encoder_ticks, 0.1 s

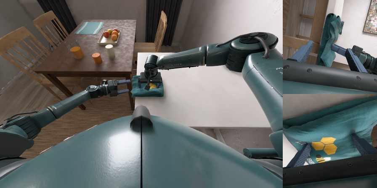R joints 89 16 -115 85 -101 62 -106, 513 -50 802, 20 -1 -98, 1 100 -1, 108. L joints 33 40 -59 79 147 -35 -19, 515 89 796, 37 -91 -20, 0 -21 98, 85. Torso joints 368. Base. Head 0 54. Camera 102 0 1286, 58 0 -81, 0 -100 0
3064,2226,743,3010,903,2753,847,108,2422,2507,1380,2943,3720,1651,1830,85,368,0,0,2048,2048,2666

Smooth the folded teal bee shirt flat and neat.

3063,2232,741,3014,900,2750,848,108,2422,2507,1379,2943,3720,1651,1831,85,368,0,0,2048,2049,2666
